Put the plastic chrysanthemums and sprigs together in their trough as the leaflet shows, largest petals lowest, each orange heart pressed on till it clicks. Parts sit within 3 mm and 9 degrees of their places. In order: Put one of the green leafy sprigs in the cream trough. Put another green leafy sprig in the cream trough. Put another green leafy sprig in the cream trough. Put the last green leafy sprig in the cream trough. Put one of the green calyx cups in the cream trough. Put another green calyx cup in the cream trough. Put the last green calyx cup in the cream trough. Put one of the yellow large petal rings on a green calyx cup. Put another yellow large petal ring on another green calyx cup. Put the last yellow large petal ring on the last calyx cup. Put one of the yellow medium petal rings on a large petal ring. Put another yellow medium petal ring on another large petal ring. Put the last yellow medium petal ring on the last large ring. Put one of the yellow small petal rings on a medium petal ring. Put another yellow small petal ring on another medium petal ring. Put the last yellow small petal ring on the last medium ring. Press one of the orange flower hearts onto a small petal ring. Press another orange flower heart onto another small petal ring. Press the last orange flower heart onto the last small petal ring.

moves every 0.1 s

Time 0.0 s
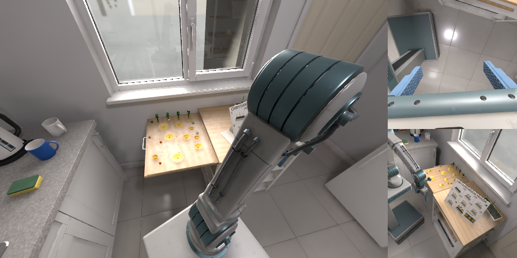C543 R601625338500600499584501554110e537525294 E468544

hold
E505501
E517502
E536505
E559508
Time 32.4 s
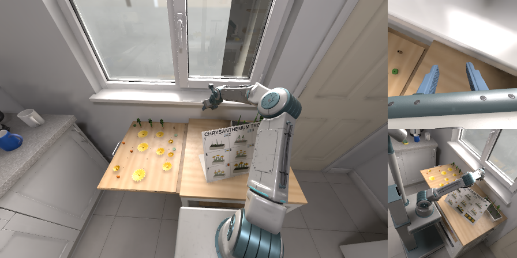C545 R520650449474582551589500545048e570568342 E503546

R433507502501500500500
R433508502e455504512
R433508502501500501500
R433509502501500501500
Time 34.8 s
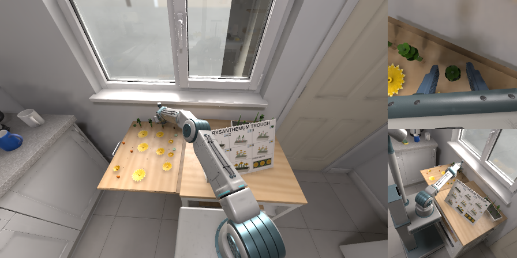C545 R439685450473580554589500545048e506607353 E503546

hold
hold
R500500500
R500500500500500500460
R500500500500500500460
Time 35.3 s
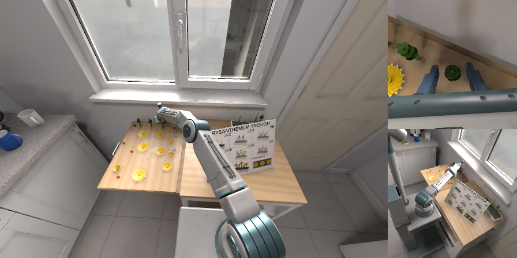C545 R439686450473580554589500545037e506607353 E503546

R500499500500500500464
hold
hold
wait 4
R500490500
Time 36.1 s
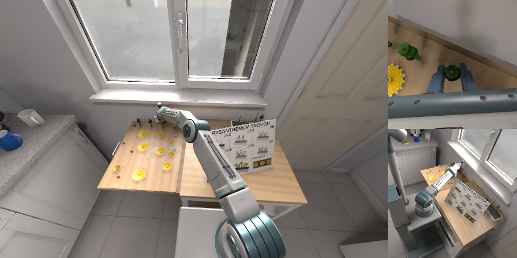C545 R439685450473580554589500545026e506607353 E503546

R502479499
R508468498500499500500
R518464497
R534464494499498500500
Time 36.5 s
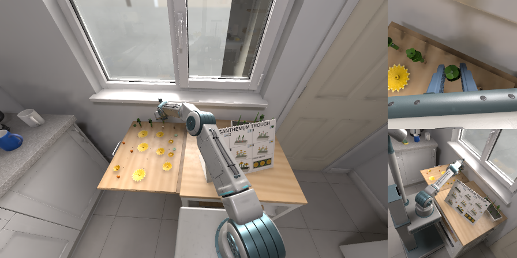C545 R444672449472579554589500546026e510596352 E503546

R549467491499497499500
R560472489499496499500
R564477488499495500500e560462495
R565481488498495500500e562471494
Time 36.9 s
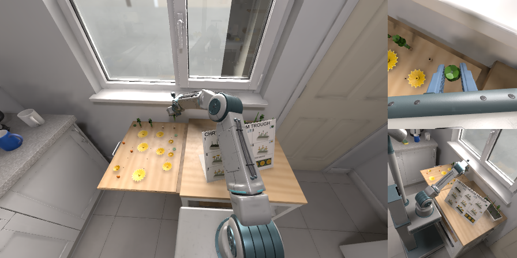C545 R465662446470580552586500551026e530576351 E503546

R565482489498495499500e561477491
R564482489499495499500e560481488
R565483488499495499500
R565483488498496500500
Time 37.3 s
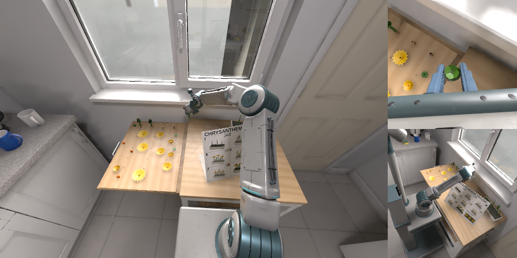C545 R495653440467581548582499557026e555567346 E503546

R565483489498496500500
R565484489499495499500
R565484489499495499500
R564484489499495500500e553506477
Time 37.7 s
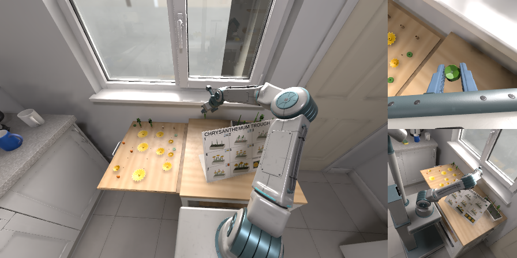C545 R522646436465582545578499562026e577565337 E503546

R564484489498495500500e550509476
R565484489498495499500e545510476
R565483490499495499500
R564485490499496499500
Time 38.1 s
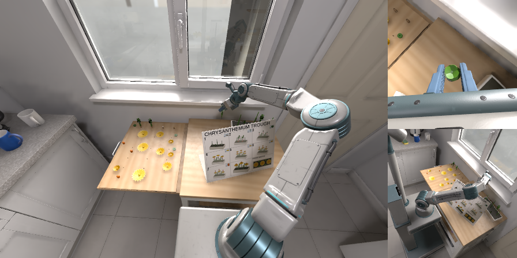C545 R550639432463583541574500567026e597568327 E503546

R565486490499496500500
R564487489499495500500
R565488490500495500500
R566493490500495500500
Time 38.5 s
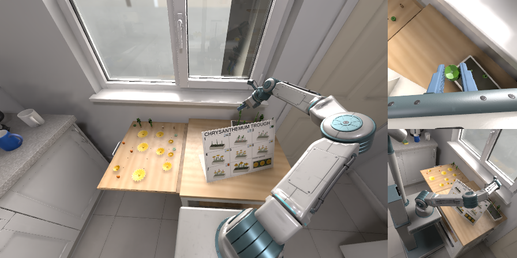C545 R577633427460583538569500572026e608573318 E503546

R565499490500496500500e522522489
R564509491501496501500
R563518492502496502500
R558527493502496502500
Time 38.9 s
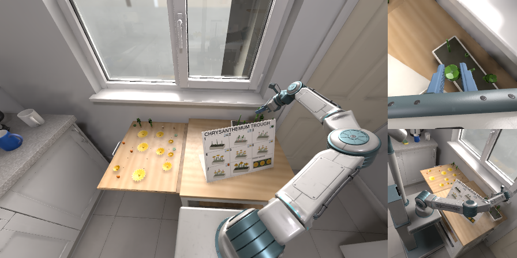C545 R604638424456582537565500576026e617583314 E503546

R552534494502496502500
R538538496502497502500
R525538497
R512531499
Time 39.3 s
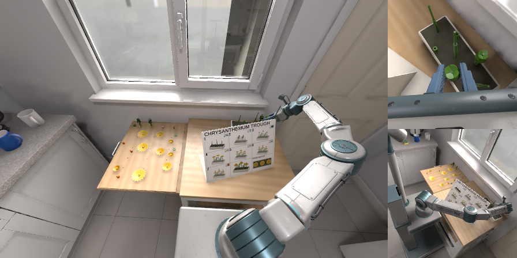C545 R619654422452580537562500579026e621597315 E503546

R504522500500500500500
R500511500
hold
R500500500
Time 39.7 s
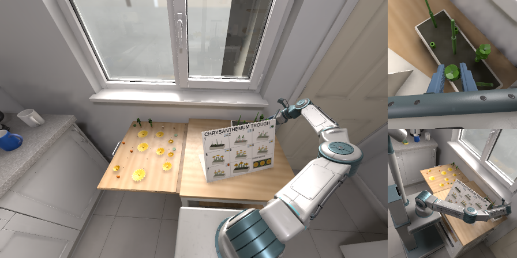C545 R619658422452580537562500579026e622600316 E503546

hold
hold
R499502499
R499504498
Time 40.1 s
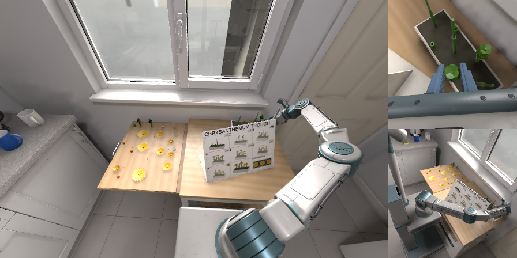C545 R619659422452580537562500579026e622601316 E503546

R499505498
R499505500
R498505501e501506500
R498504502
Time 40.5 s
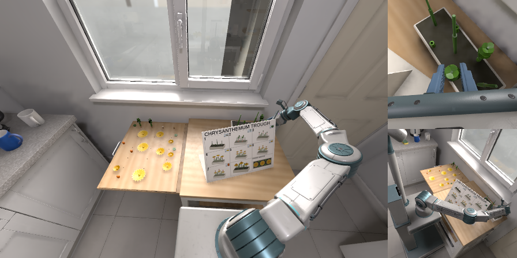C545 R619661422452580537562500579026e622602316 E503546

hold
R499501500
R499502500
R500504500
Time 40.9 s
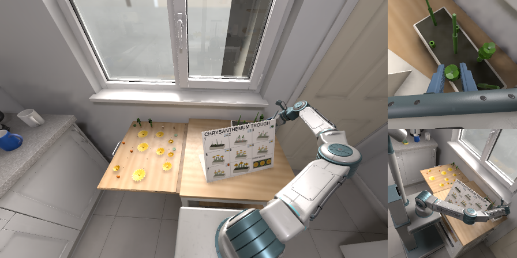C545 R618661422452580537562500579026e622603316 E503546

R500505500
R500506500
R501506500
R501506500
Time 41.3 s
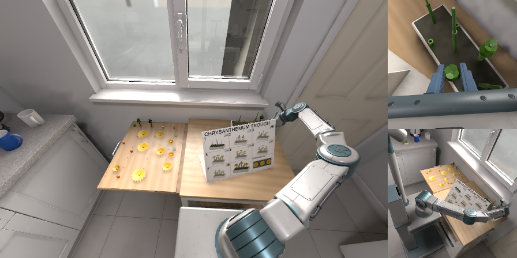C545 R618664422452580537562500579026e622604316 E503546

R500505500500500500515
R500503499
hold
R500500500
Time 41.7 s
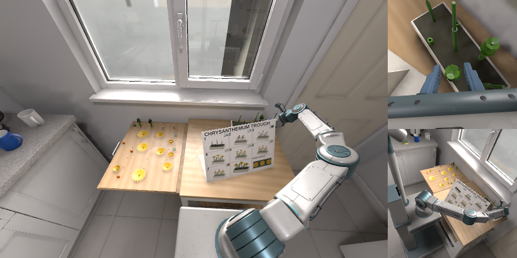C545 R618665422452580537562500579041e622605316 E503546

hold
hold
hold
hold
hold
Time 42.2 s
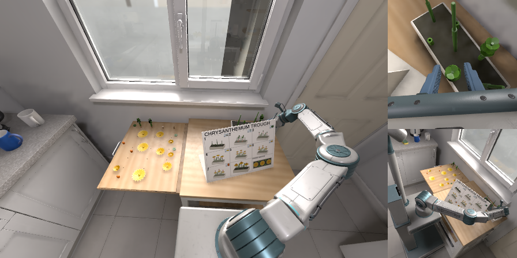C545 R618665422452580537562500579041e622605316 E503546

R500490500
R500478500
R498464500
R494457499
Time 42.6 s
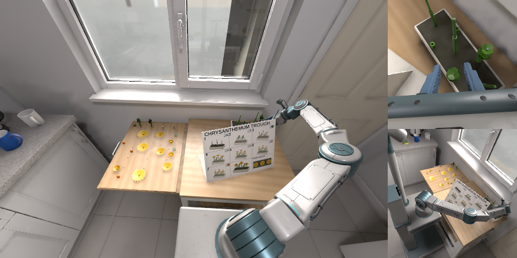C545 R618657422452580537562500579041e622600315 E503546

R482456498499502498500
R469461497498504497507e496464488
R454467492497506497500
R444474487497507497500
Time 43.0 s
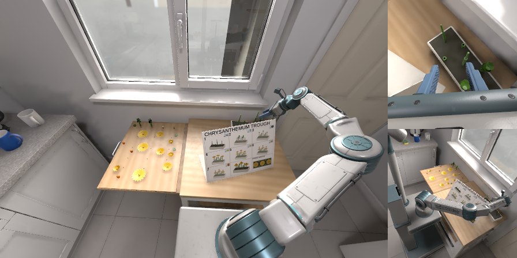C545 R606641420457582538566500575048e620585311 E503546

R440480481496507496500
R439484478496507497500
R439486477496507497500e477455486
R439487476497507497500
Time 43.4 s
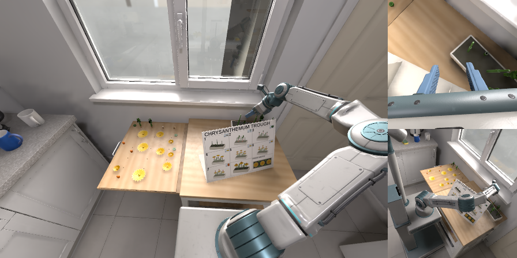C545 R581633412466586538573500568048e612564304 E503546

R439487476496506497500
R439487476496507497500
R439488476496507497500
R438488475496507498500
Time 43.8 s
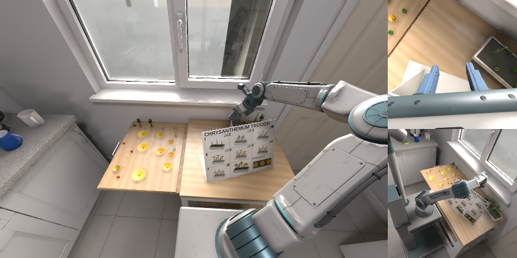C545 R555627402474589536580499560048e595546301 E503546

R439488476496507498500e455470495
R439488476496507498500e454474495
R438489476496506498500e453477495
R438489476496507498500e453481495
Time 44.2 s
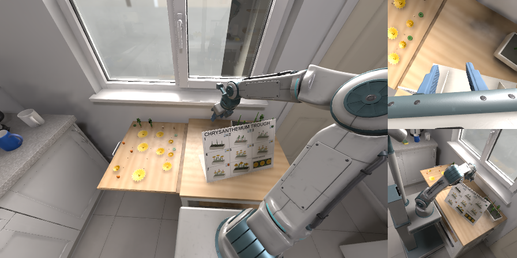C545 R529622391480592533586500552048e575534298 E503546

R439489476496507498500e456485496
R441489477495506498500e461489498
R448490480496505498500e468493501
R456492483497505499500e476496502
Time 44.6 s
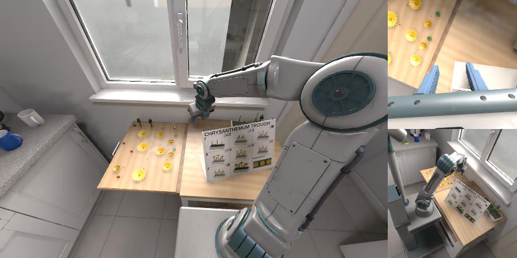C545 R504618382486595529590500544048e558528297 E503546

R468494487498504499500e484499503
R479496492e490500503
R489498496499501500500
hold
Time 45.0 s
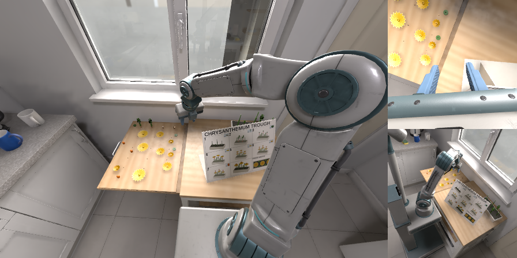C545 R494616378489595528592499540048e553528297 E503546

hold
hold
hold
hold
B498500496
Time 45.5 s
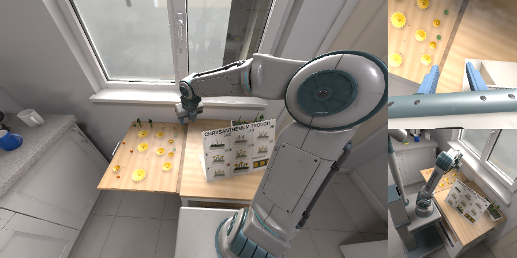C545 R494616377488595527592500540048e553528298 E503546

B494500488
B489500478
R501499500 B485500469
B481501461
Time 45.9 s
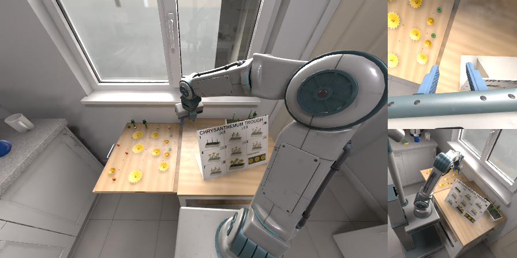C545 R494616378488595527592500540048e553528299 E503546

R501500500 B477501453
B473501447
B470502441
R500500500 B467502434
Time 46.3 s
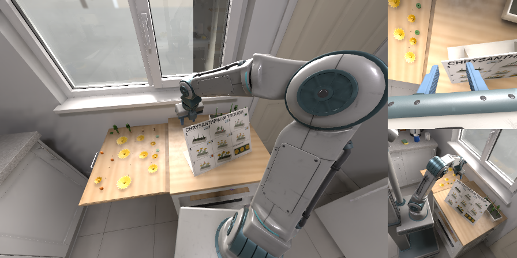C545 R494616378488595527592500540048e552528300 E503546

R501500500 B464503428
B461503425
B459503420
R500500500 B458503419
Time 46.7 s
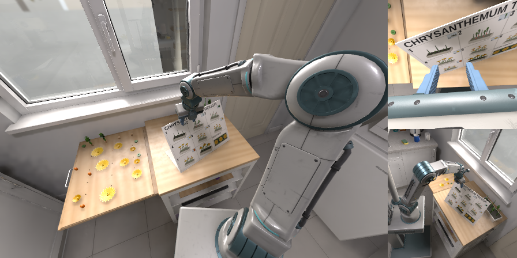C545 R494616378488595527592500540048e552528300 E503546

B457504416
B457504414
B457504415
B457504417
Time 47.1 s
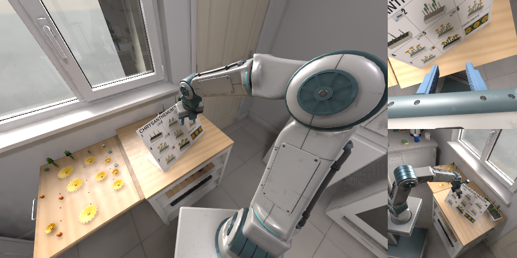C545 R495616378488595527592500540048e552528300 E503546

R500500500 B457504418
B458503420
B461503424
B463503428
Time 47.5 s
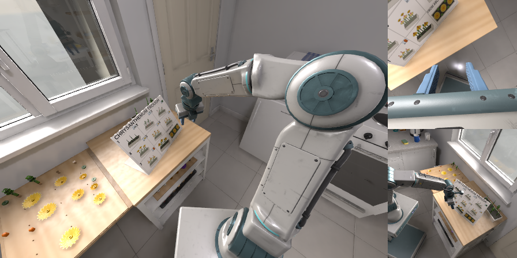C545 R495616378488595527592500540048e552528300 E503546

B465503432
B468502439
B472502445
R499500500 B475502451
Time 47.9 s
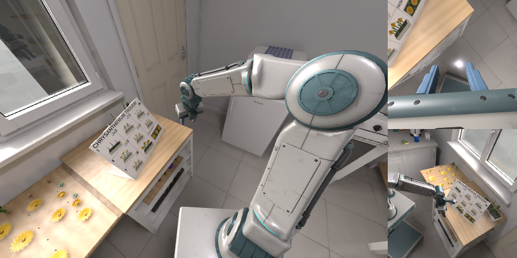C545 R495616378488595527592500540048e553528299 E503546

B479502458
B483501468
R499500501 B487501476
R499500501 B491501483
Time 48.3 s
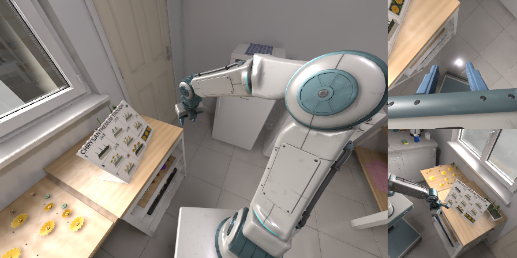C545 R494616378488595527592500540048e553528298 E503546

R499500500 B496501490
B498501499
B496501509
B492501521
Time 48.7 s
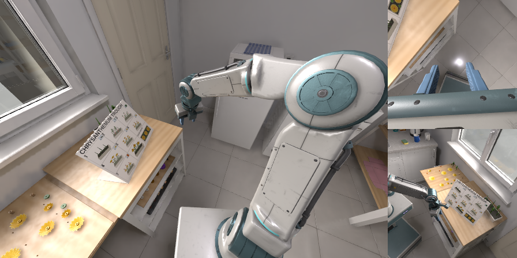C545 R494616377488595527592500540048e553528298 E503546

R499499498 B489501535
B485500546
B482500556
R500500499 B479499565
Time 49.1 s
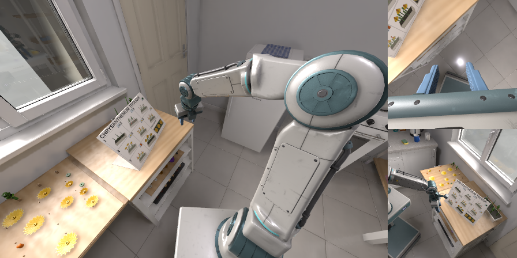C545 R494616377488595527592500540048e554528298 E503546

B476499575
R499500500 B473499582
B472498587
R500499499 B471498592
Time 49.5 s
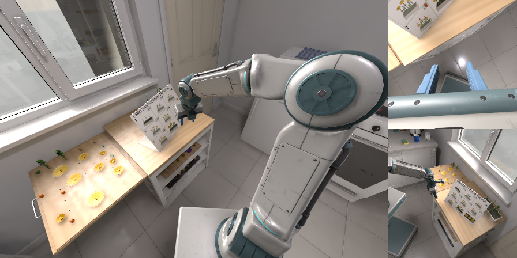C545 R494616377488595527592500540048e555528299 E503546

B471497594
B470497593
B470497591
B471497586
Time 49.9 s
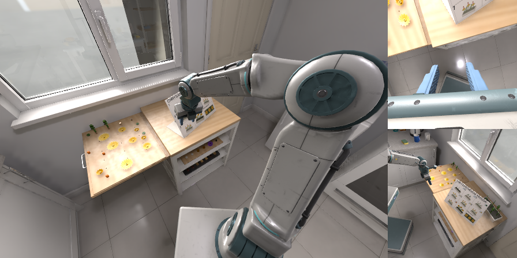C545 R494616377488595527592500540048e555528299 E503546

B473497583
B475497577
B477497568
B479498558
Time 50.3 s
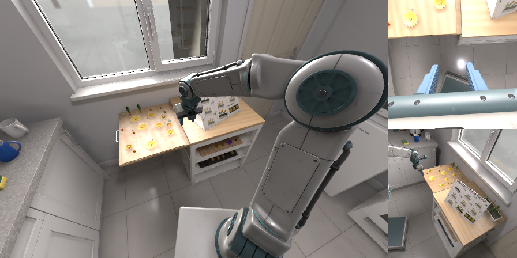C545 R494616377488595527592500540048e554528299 E503546

R501500501 B483498548
B486498538
R501501501 B490499528
B494499516
